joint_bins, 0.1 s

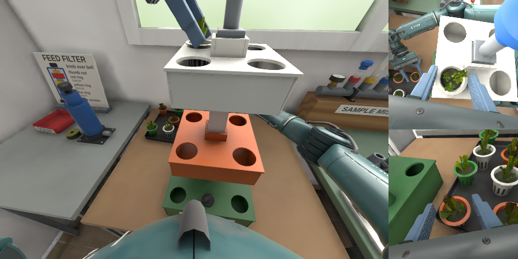R joints 69 20 -70 47 -54 86 -93, 545 -51 67, -32 79 -53, 93 37 -1, 62. L joints 121 25 -79 81 -42 87 -34, 392 -11 430, -14 -56 -81, -97 25 0, 52. Torso joints 261. Base. Head 0 42. Camera 113 0 466, 74 0 -67, 0 -100 0

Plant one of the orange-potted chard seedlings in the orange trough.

128 129 128 130 128 127 127 119 128 128 128 128 128 128 128 117 128 128 128 128 128 128
